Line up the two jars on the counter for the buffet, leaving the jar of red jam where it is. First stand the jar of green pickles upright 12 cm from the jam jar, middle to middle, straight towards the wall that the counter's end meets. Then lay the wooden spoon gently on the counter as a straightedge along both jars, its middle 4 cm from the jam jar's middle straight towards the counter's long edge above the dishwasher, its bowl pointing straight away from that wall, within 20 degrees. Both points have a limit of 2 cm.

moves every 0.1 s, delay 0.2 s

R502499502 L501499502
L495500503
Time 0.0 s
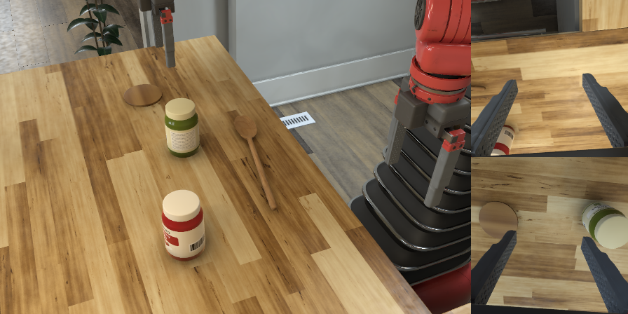C539 R468630494500600500535500406080e507556525 L563618381500600500535500406080e571556429

L486502507500501501500
L472505512500502502500
L461508517500502503500
L451510522500502503500
L447511525500502504500
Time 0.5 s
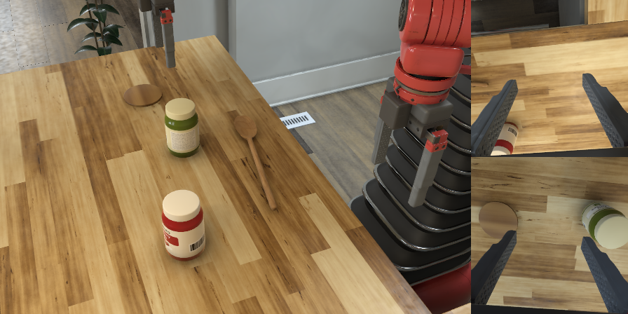C539 R468630494500600500535500406080e507556524 L555620384499600500533501406080e567556432

L445512527500503504500
L446512529500503505500
Re500502499 L447512531499503505500e477512521
Re501502499 L448511532499503506500e478514523
L449511534498503506500
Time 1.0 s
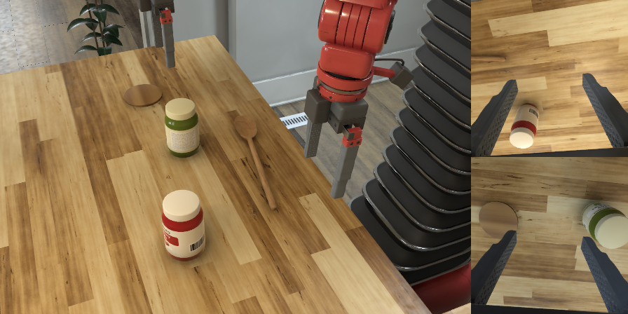C539 R468630494500600500535500406080e507556524 L530626396493600501529503404080e556558441

L450510536499503506500
L452510540499503506500
Re500503499 L454510542498503507500e484515531
L461508538498502507500e488516530
Re500504499 L473506531498502505500e493515523
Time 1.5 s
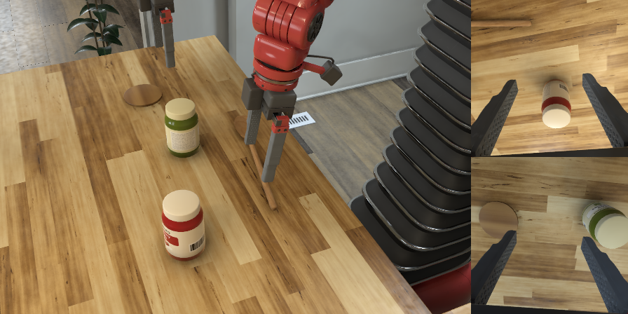C539 R468630494500600500535500406080e507556524 L508631412484599500525504403080e548562453

Re501504498 L482503522499501504500e496513515
L485502518499501504500e500524507
L486502518499501504500e505531502
L485504522499501504500e508536498
L483503527499502505500e510534496
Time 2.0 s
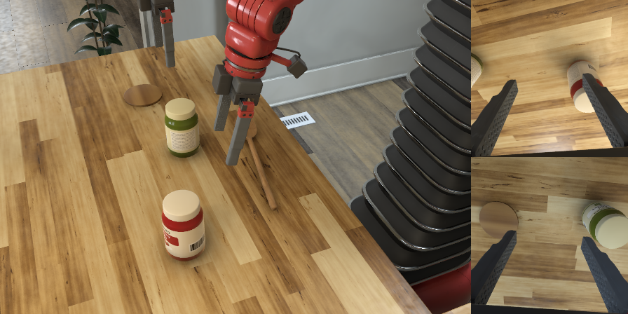C539 R468630494500600500535500406080e507556524 L498634423477597497523503403080e548572461

L483504531499502505500e510531496
L482504536499503506500e511528497
L480504544498503507500e511528498
L479504552498503509500e511530497
L480504558498503510500e508532498
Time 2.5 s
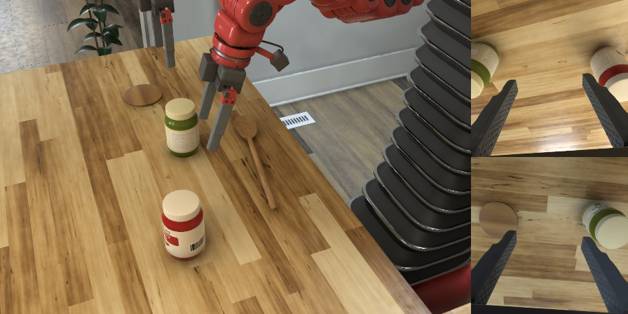C539 R468630494500600500535500406080e507556524 L489636437470595495519501402080e553585460

L483503559499503511500e505528503
L486500554499503510500e504522509
L489499547499503509500
L491497537499502508500
R502499502 L494498528499501506500
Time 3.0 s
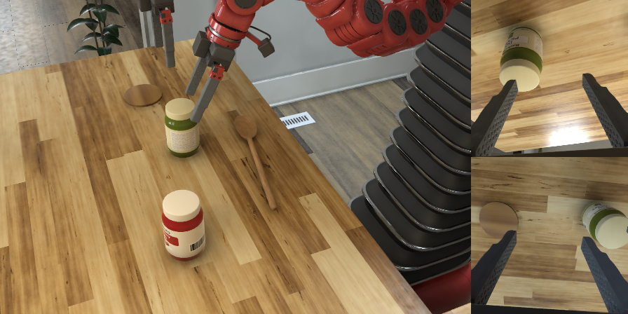C539 R468630494500600500535500406080e507557524 L482638461457590493515500401080e557596462

L497499516
hold
hold
hold
R503498501
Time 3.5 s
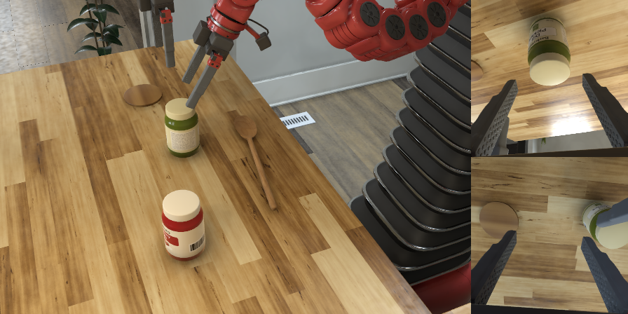C539 R468631494500600500535500406080e507557524 L480638469452588493514500401080e557599465

hold
hold
L502497500
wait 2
L501498501
hold
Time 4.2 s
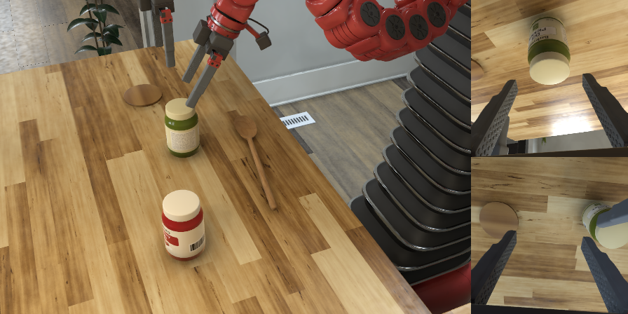C539 R468630494500600500535500406080e507556525 L481637469452588493514500401080e557598465

hold
L496509500500500505500
L492520499499500509500
L488532498498500513500
L485537497498499514500e518543503
L485537498498499513500
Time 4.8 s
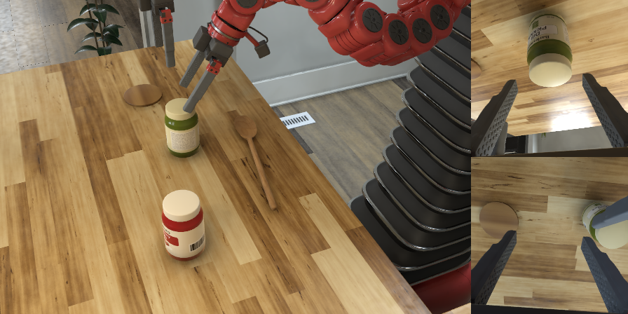C539 R468630494500600500535500406080e507556525 L478643468445583492514500401080e560604464

R502499502 L487534498498499511500
L490527499498500508500
L494521499499500506500
L498512499
hold
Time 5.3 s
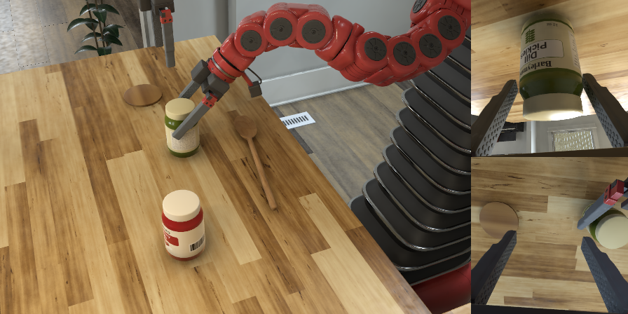C539 R468630494500600500535500406080e507557525 L472657468434574490515500401080e565618467

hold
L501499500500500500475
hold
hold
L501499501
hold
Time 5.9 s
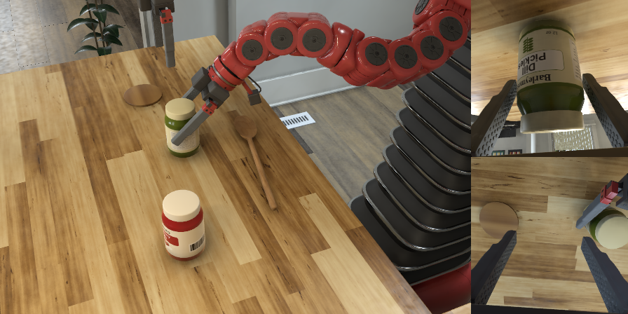C539 R468630494500600500535500406080e507557525 L472659467433573490515500401070e566619467

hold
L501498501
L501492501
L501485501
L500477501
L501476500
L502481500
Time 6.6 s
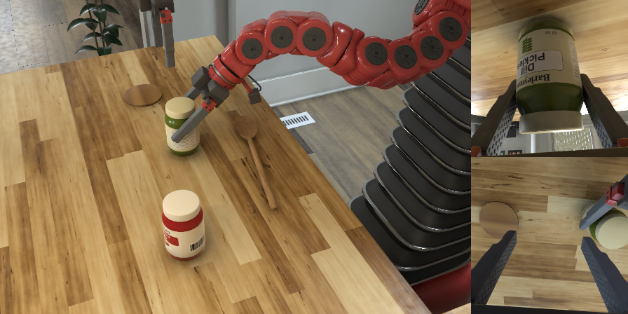C539 R468630494500600500535500406080e507557525 L472656467433574490515500401067e565618466

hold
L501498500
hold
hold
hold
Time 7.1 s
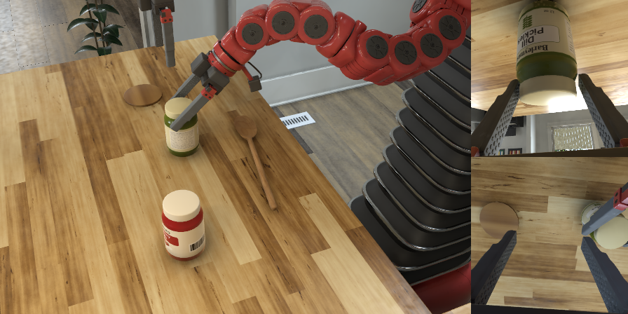C539 R468630494500600500535500406080e507557525 L472651467433573490515500401071e565615466

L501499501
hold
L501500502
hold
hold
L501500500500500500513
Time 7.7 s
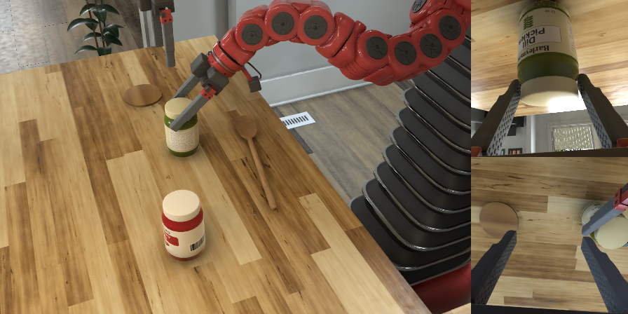C539 R468630494500600500535500406080e507557525 L472651468433573490515500401067e565616466

hold
hold
hold
hold
hold
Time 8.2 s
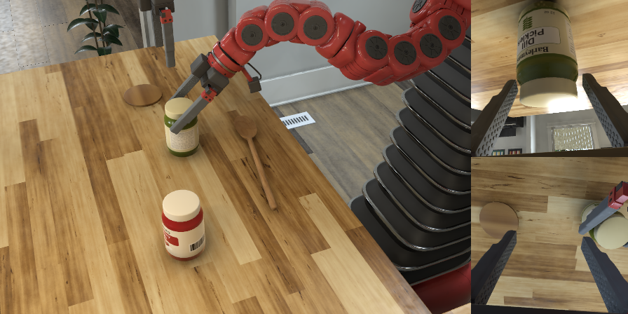C539 R468630494500600500535500406080e507557525 L471651467433573490515500401080e565616466

L501503501
L501512501500500501500
L501518501
L501519501
L500513501499500502500
hold
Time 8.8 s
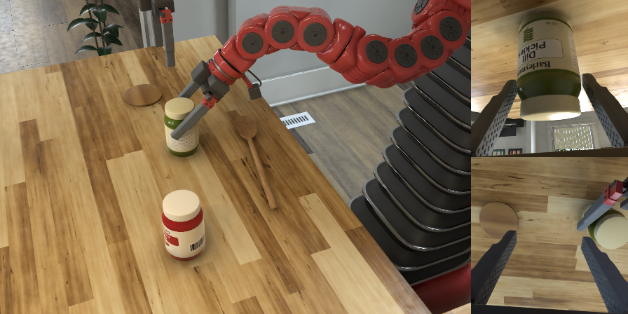C539 R468630494500600500535500406080e507557525 L472657468432573490515500401080e566619467

L501502501
L501500500500500500500
L501499500500500500475
hold
hold
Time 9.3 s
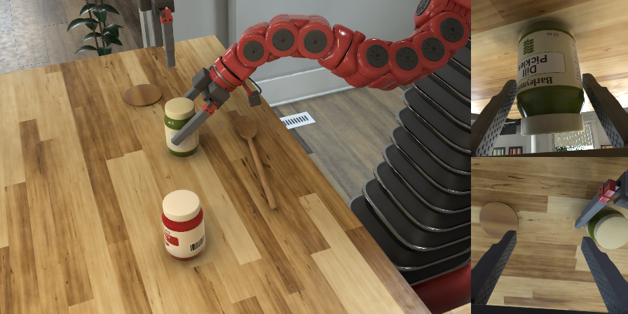C539 R468630494500600500535500406080e507557525 L471659468431572490515500401080e567621467

hold
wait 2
L501495501
L501489501
L501481501
L501476501500500500500
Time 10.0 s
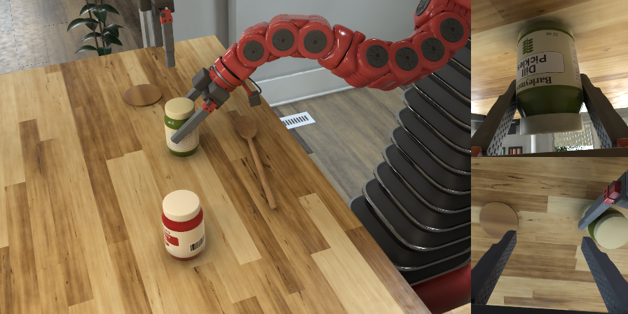C539 R468630494500600500535500406080e507557525 L471658468431572490515500401067e567620467

L501477501
L501484501
hold
hold
hold
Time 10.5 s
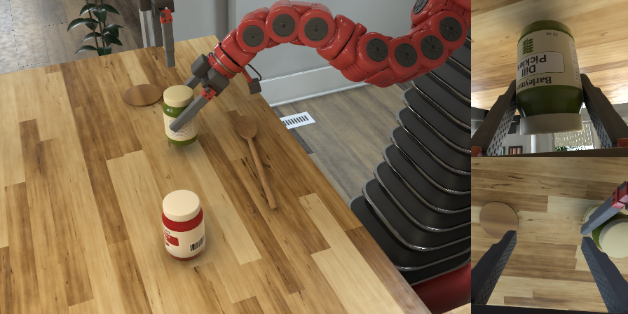C539 R468630494500600500535500406080e507556525 L471652468431572490515500401067e565617466

hold
L506497492
L512496481
L519496466500499500500
L523496456e521495470
L526496448500498500500e525495468
L528496444e527494467
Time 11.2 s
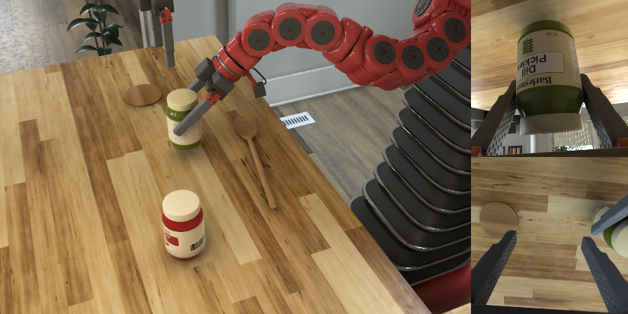C539 R468630494500600500535500406080e507556525 L475651460431572489515500401067e571616459

L528496444e524502471
L528495443500499500500
L527495443
L526495444500498500500
L525496443
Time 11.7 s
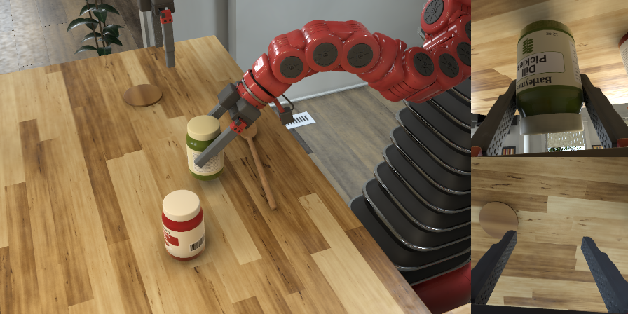C539 R468630494500600500535500406080e507556525 L487650435432572489517500401067e582616445

L523496442499498501500
L520496441499498501500
L516497440
L509497439499498500500
L502499440
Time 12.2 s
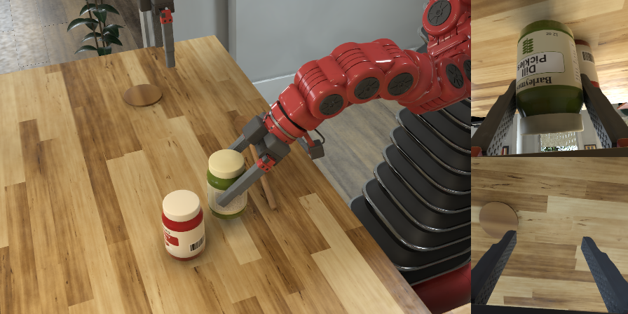C539 R468630494500600500535500406080e507556525 L496650408432572487519500402067e588614435

L494501444499498500500
L489503449
L485506459500498500500
L485509468500498499500
L485509480
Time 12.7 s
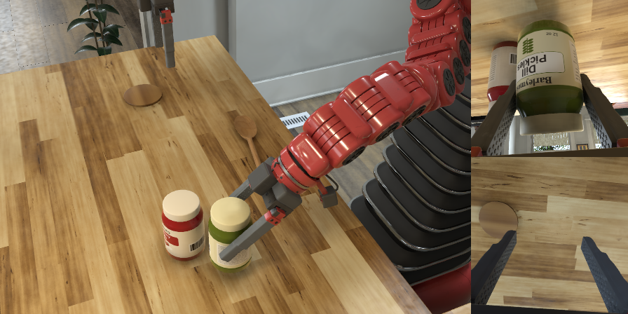C539 R468630494500600500535500406080e507556525 L495652381431571486521500402067e574607427

L486508487
L489506493
L492505495
L494504497
L496503498
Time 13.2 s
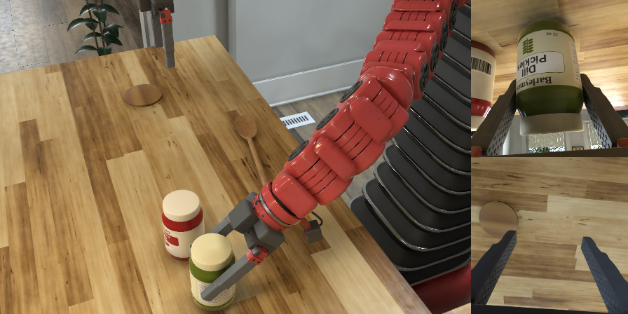C539 R468630494500600500535500406080e507556525 L488657372432572485522501402067e564598422

L497499500499500500500
hold
L501499504
hold
L501499504
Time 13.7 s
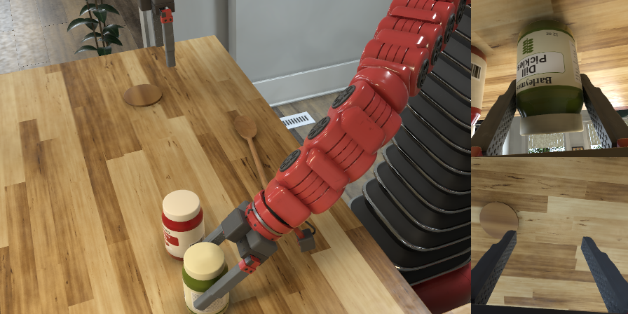C539 R468630494500600500535500406080e507557525 L487659370432572484522500403067e563594419

hold
L502496502
R502499502
hold
hold
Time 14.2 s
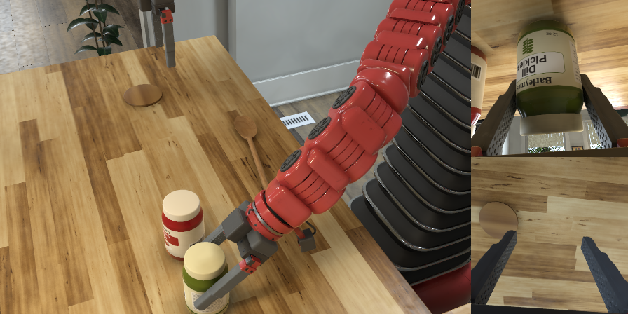C539 R468630494500600500535500406080e507557525 L487659370432572484522500402067e563595420

L502496503
hold
hold
hold
L502496502500500500513
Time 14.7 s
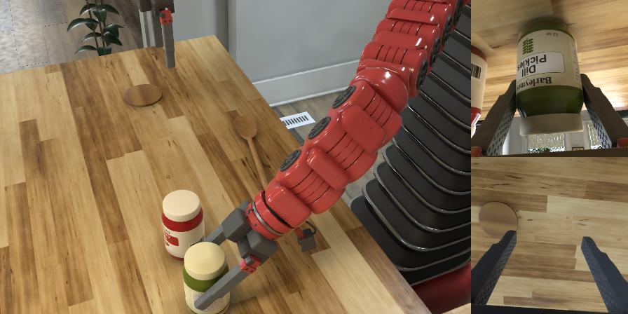C539 R468630494500600501535500406080e507556525 L487659370432572484522500402067e563595420

L502497502
hold
L502499504
hold
hold
hold
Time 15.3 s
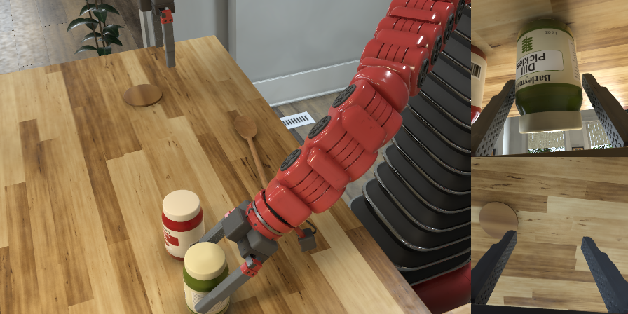C539 R468630494500600500535500406080e507557525 L487659370432572485522500402080e563594420

hold
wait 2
L502497504
hold
L502497504
hold
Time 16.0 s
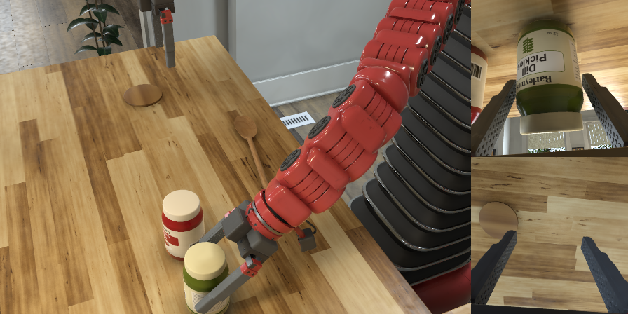C539 R468630494500600500535500406080e507557525 L487659371432572485522500402080e563595420

hold
hold
L511498504500503499500
L521497505500507499500
L536494507500512498500
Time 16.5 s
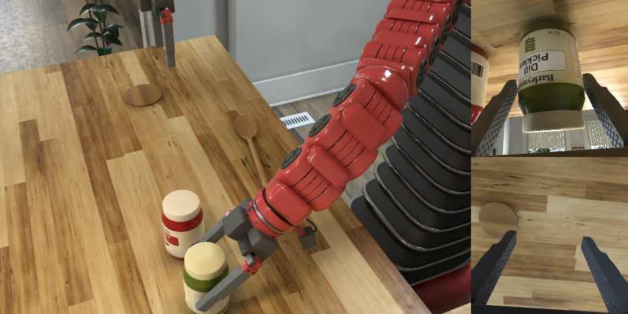C539 R468630494500600500535500406080e507557525 L488658371432572485521500402080e563596421

L544490507500516498500
L544488514499519497500
L537485520497521497500
L527486529495521497500
L520485534494521498460
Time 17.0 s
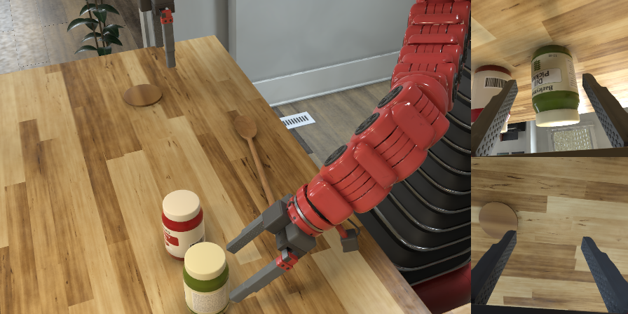C539 R468630494500600501535500406080e507557525 L504655375434575499498497400080e578603418

L515486539494521498460
L513487541493521498460
L511487541493521498463
L510490543493521497500
L508489542493521497500
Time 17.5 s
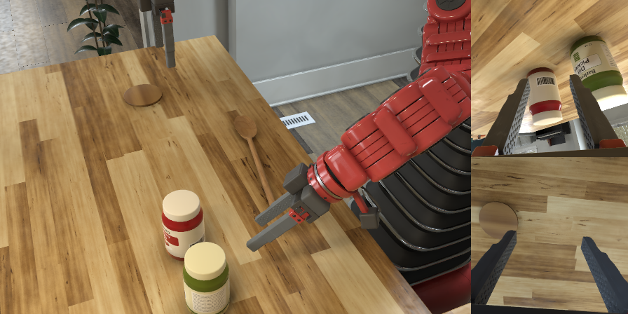C539 R468630494500600501535500406080e507557524 L512650391439578510468487406034e587608420

L507489544493521498500
L508490544493520498500
Re500502500 L508490544492520498500e502496508
L507489544492521498500e502491508
Re500500499 L507489544492521497500e501487508
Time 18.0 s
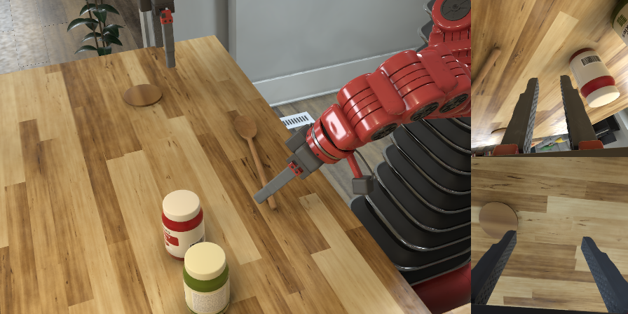C539 R468630494500600501535500406080e507557525 L515646410446582518441478422026e589609424

L507490545493521497500e500487507
R502499502 L506490544492520497500e499485508
L506490543493520497500e499484509
L506490542493520497500e496480509
Re500502499 L505490539493519498500e495482510
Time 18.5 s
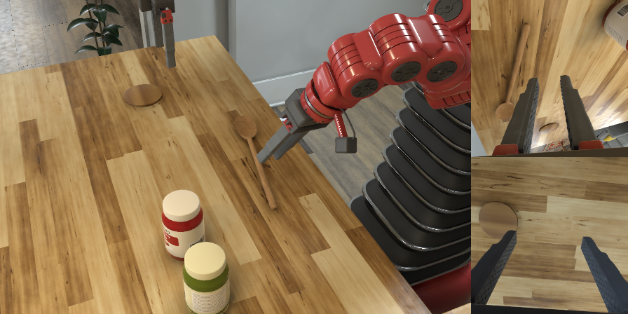C539 R468630494500600500535500406080e507557525 L518642429456587522420472447026e591604428

L505491535494517498500
L504492528495513499500
L504494522497510499500
L503496513498506499500
hold
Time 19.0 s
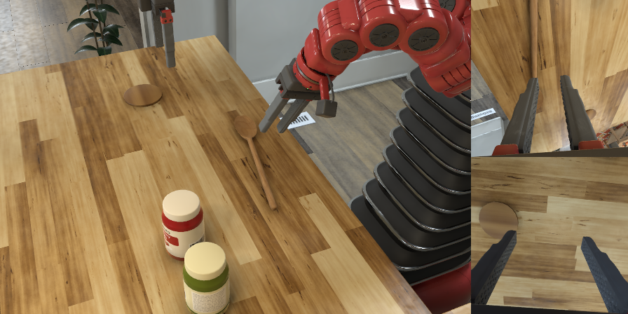C539 R468630494500600500535500406080e507557524 L520639443463590523409471470026e589598431

L501498502
hold
hold
hold
hold
L500499500
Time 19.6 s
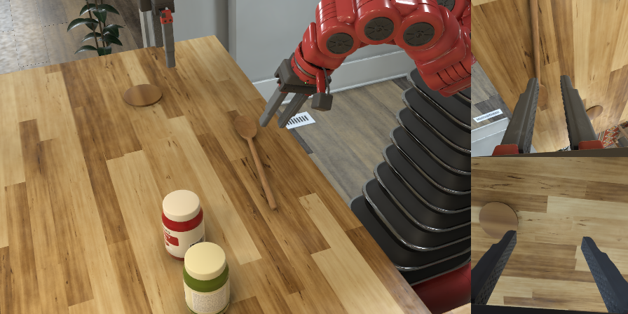C539 R468630494500600500535500406080e507557524 L520639444465591524408471473026e588598431

hold
hold
L501499501
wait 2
R502501502 L501501501
R502506502e500510499 L501506501e499508501
R502515502e500518499 L501515501e500517501
R502524502e500526499 L501524501e499525501
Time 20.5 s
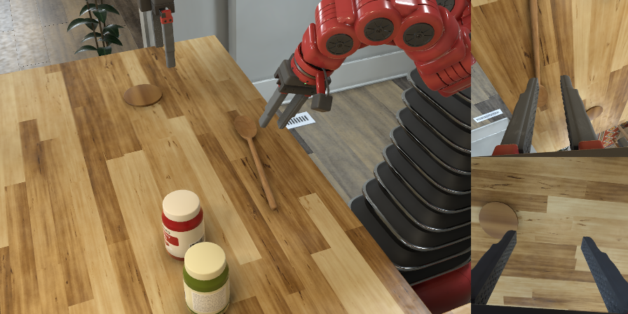C539 R468631494500600500535500406080e507557524 L520640444465591524408471473026e588599431

R502530502e500531499 L500530501e499530502
R502531502e500533499 L501531501e499531502
R502529502e500532499 L501529501e499530501
R502526502e500530499 L501526501e499528501
R502525501e500529499 L501525501e498527501
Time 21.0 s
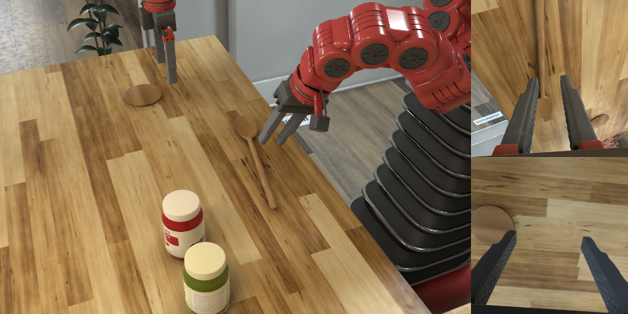C539 R468643494500600500535500406080e507570525 L520652444465591524408471473026e589611432

R502521501e500527499 L501521501e497525500
R502514501e500520498 L500514501
hold
Re500504498 Le498503501
Re500502498 Le498502501
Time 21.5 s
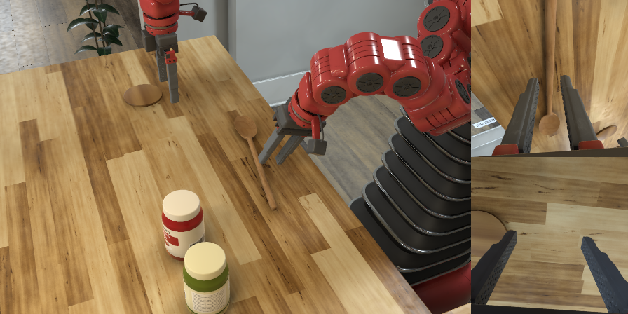C539 R468653494500600500535500406080e507579525 L520661444465591524408471473026e589620431

hold
L501499501
R501499502
L500500505
L497503514499501500500
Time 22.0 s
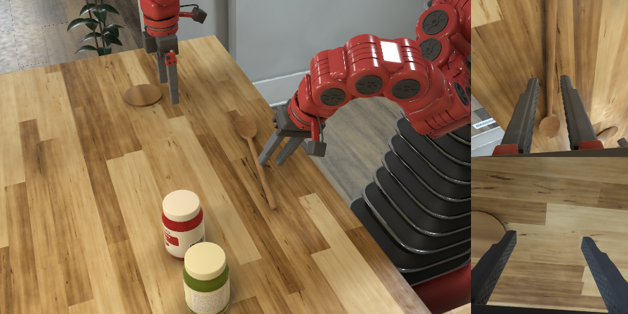C539 R468653494500600500535500406080e507579524 L520662444465591524408471473026e589620431

L494507524499503500500
L491510532498504499500
L490512535498504499500
L490512535498503499500
L491511532498503499500
